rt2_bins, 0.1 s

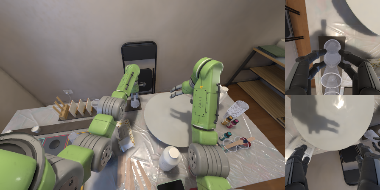R 553 -171 303, 34 2 -94, 0 100 2, 126, tips 18 -74 147, 18 74 147, -18 74 147, -18 -74 147. L 660 154 112, 0 0 -100, -96 -30 0, 29, tips 18 22 146, 18 -23 146, -18 -24 146, -18 23 146. Base. Camera 112 11 778, 65 9 -75, 14 -99 0

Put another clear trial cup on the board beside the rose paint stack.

0 128 128 128 128 128 128 0 128 128 128 128 128 128 128 128 128 128 128 128 128 128 132 128 128 128 226 128 128 128 128 128 128 128 128 128 128 128 128 128 128 128
